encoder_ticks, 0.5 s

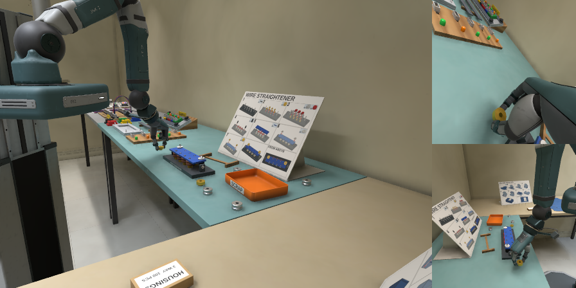R joints -65 50 130 -37 0, 229 398 41, 0 0 -100, 42 91 0, 11, tips 15 28 124, 15 64 125, 7 45 64. Torso joints 730. Base. Camera 631 -688 331, -14 96 -24, 99 15 0
1309,2613,3532,1627,2043,11,15,28,124,15,64,125,7,45,64,730,0,0,2048

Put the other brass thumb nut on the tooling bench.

1304,2666,3505,1601,2047,13,15,26,124,15,67,125,7,45,63,730,0,0,2048
